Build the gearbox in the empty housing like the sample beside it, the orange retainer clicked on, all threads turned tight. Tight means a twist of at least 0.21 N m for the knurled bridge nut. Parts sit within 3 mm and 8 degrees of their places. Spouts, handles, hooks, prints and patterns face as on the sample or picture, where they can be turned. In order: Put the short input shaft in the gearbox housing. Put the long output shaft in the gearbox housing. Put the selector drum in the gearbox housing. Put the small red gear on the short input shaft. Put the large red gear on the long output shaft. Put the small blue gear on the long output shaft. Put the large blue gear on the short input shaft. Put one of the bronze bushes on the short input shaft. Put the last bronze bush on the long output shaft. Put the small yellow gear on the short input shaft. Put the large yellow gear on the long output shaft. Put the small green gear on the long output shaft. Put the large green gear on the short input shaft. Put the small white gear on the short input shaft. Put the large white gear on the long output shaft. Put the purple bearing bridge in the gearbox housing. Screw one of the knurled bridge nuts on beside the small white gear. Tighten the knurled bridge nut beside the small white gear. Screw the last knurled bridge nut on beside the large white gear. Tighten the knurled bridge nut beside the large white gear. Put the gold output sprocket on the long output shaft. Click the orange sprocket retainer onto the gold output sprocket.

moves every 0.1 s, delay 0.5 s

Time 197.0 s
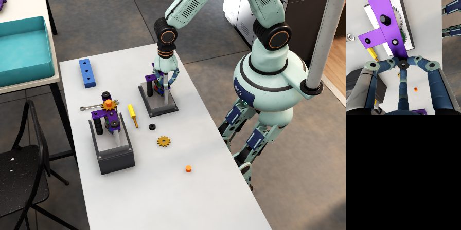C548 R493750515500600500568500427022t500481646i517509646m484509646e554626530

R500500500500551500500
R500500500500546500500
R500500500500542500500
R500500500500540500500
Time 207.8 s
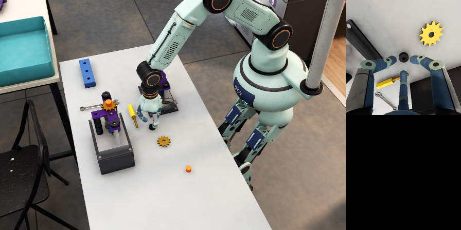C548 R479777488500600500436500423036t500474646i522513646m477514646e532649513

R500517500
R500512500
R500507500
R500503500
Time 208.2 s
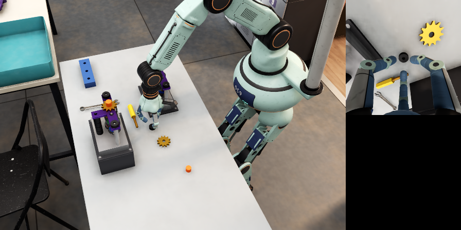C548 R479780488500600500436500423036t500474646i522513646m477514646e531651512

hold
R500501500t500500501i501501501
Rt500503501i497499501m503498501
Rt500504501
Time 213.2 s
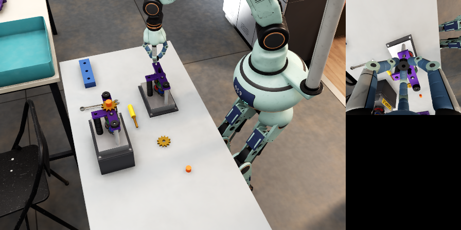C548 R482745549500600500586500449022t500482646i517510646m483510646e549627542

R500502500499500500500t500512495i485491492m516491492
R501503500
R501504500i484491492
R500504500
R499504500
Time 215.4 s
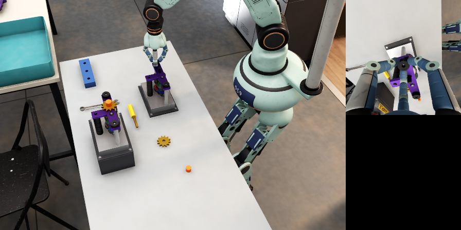C548 R482749549500600500580500440022t500482646i517509646m484510646e547629542

R500501500500553500500
R500501500500553500500
R500500500500554500500i483492491m514490492
R500500500500553500500
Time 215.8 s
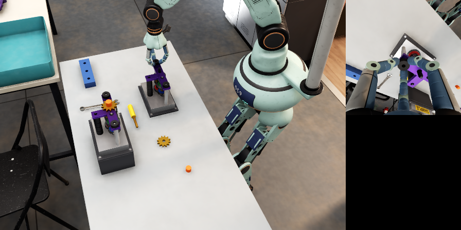C548 R482749549500600500522500402022t500482646i517509646m484510646e547628542

R500501500500553500500
R499501500500554500500
R499500500500553500500
R500500500500555501500
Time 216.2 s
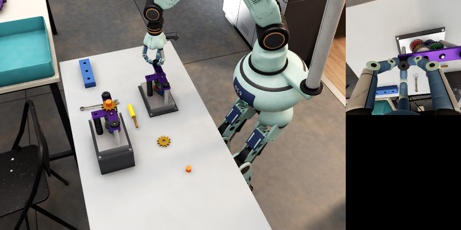C548 R482749549500600500437500422022t500482646i517509646m484510646e547628542

R500501501500553501500
R499501501500553500500
R499500501500554500500
R500500501500554500500
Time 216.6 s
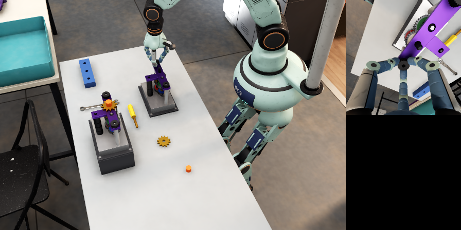C548 R482749549501600500402501481022t500482646i517509646m484509646e547629542

R500501501500554501500
R500501501500554501500
R500500501500554500500
R500501501500554500500
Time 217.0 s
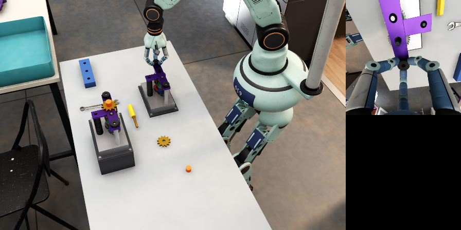C548 R482749549500600500424500565022t500481646i517509646m484509646e547629542

R500501501500554500500
R500500501500554500500
R500501501500554500500
R500501500500553500500
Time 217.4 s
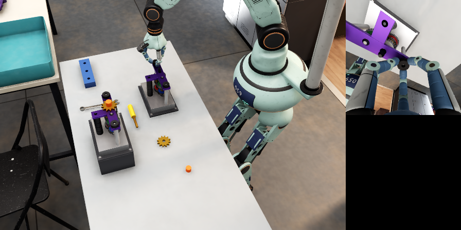C548 R482750549500600500484500599022t500481646i517509646m484509646e547629542

R500500500500553500500
R500500501500551500500t500510496i488494495m511493495
R500499500500531500500t500503499i496498499m504498499
R500498500500507500500t500499500i501500500m499500500
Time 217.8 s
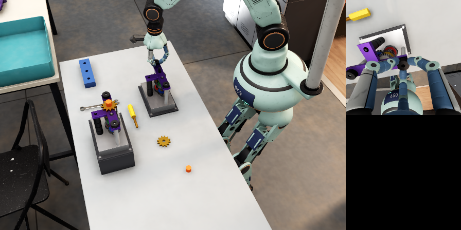C548 R482750549500600500569500573022t500481646i516509646m483509646e547629542

R500498500500479500500t500497500i503501500m497501500
R500499500500456500500t500495499i504502499m496502499
R500499500501447500500t500494500i505503500m496503500
R500500500501446500500m497503500
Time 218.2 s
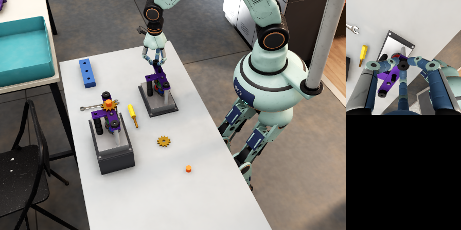C548 R482750549500600500598500517022t500481646i516509646m483509646e547628542

R500500500500445500500t500498500i502502500m499502500
R500500500500445500500m500501500
R500500500500446500500
R500500500500446500500
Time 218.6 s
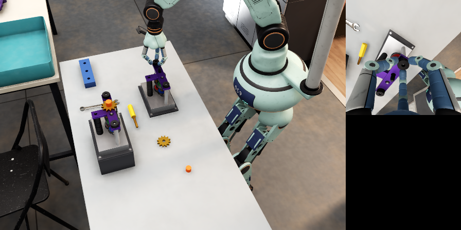C548 R482749549500600500578500562031t500476646i520511646m479511646e548628542

R500500500500445500500
R500500500500444500500
R500500500500445499500
R500500500500446499500
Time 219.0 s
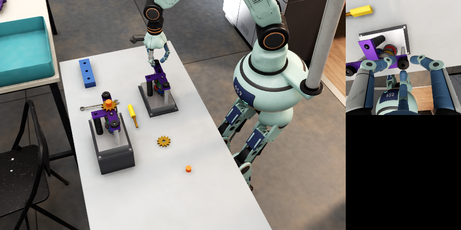C548 R482749549500600500508500600036t500474646i522513646m478513646e548628542

R500500500500446500500
R500500500500445500500
R500500500500446500500
R500500500500445500500
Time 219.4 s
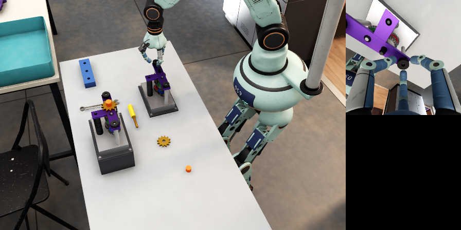C548 R482749549500600500439500580036t500474646i522513646m478513646e548628542

R500500500500444500500
R500500500500444500500
R500500500500446500500
R500500500500445500500
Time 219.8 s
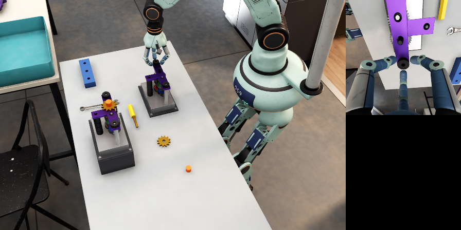C548 R482749549500600500401500511036t500474646i522513646m478513646e547628542

R500500500500445500500
R500500500500446500500
R500500500500445500500
R500500500500445500500
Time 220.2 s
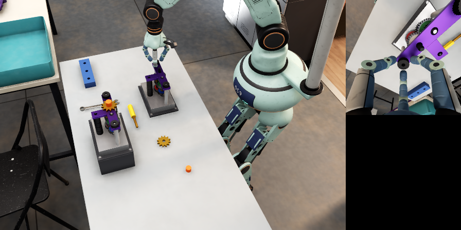C548 R482749549500600500432500427036t500474646i522513646m478513646e548628542

R500500500500445500500
R500500500500445501500t500504500i497498500m504498500
R500501500500445501500
R500502501501449500500t500504500
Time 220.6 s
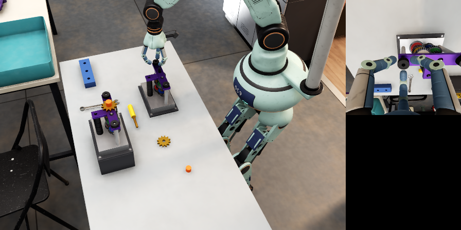C548 R482749549500600500497500400036t500474646i522513646m478513646e547628542

R500501500501468500500t500504500i497498500m504498500
R500500500500488500500t500504500i497498500m504498500
Rt500504500i497498500m499500500
Rt500499500i497498500
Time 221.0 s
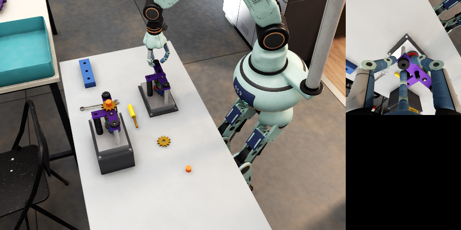C548 R482749549500600499571500430033t500476646i521512646m479512646e548628542

R500500500500504500500t500503499i497499499m505497498
R500500500500523500500t500507497i493496496m510494496
R500500500500544500500i494497497m509495497
R500500500500553500500t500507497i492496496m509494496
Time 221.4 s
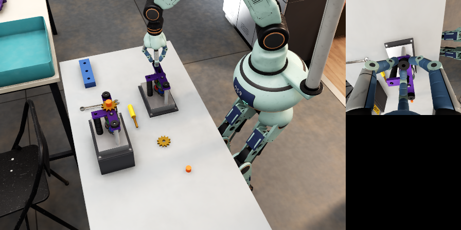C548 R482749549500600500593500463025t500480647i518510646m482511647e547628542

R500500500500554500500t500508496i490495495m510493495
R500500500500556500500t500509496i489494494m512492494
R500500500500556500500t500510495i487493493m513491493
R500500500500555500500t500511495i485492493m515490492
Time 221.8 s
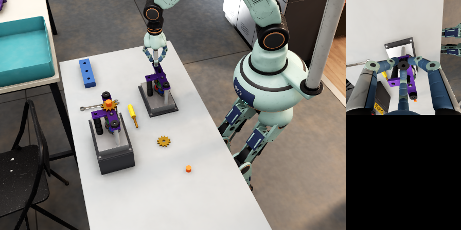C548 R482749549500600500581500442023t500481646i517509646m483510646e547628542

R500500500500554500500t500512494i485492492
R500500500500556500500
R500500500500555500500m515490492
R500500500500555500500
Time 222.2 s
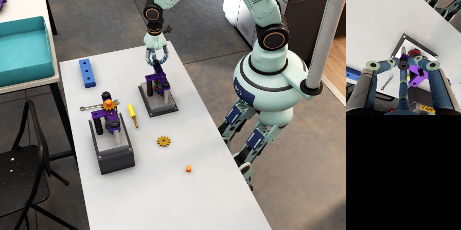C548 R482749549500600500513500401022t500482646i517509646m483510646e547629542

R499500500500555500500
R499500500500554500500
R500500500500554501500
R500500500500556501500i484493492m514489492
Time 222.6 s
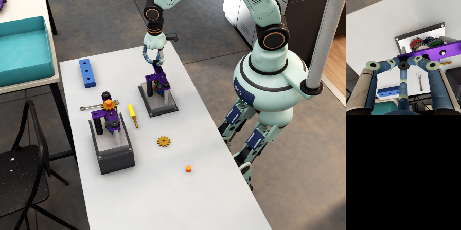C548 R482750549500600500436500423022t500482646i517509646m484510646e547629542

R500500500499556500500
R499500500499554500500
R499500501500555500500
R500500501500555500500
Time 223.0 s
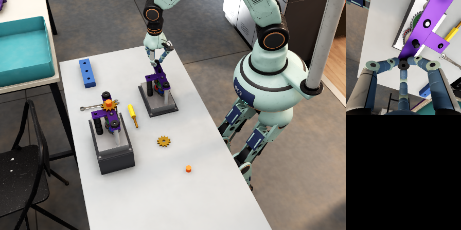C548 R482750549500600500400500493022t500481646i517508646m484510646e547629542

R500500500500554500500
R500500500500555500500
R500500500500555500500
R500500501500556500500
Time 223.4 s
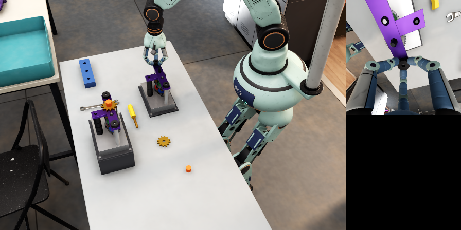C548 R482750549500600500436500577022t500481646i517509645m483509646e547629542

R500500501500555500500
R500500500500555500500
R500500500500555500500
R500500500500555500500i486493493
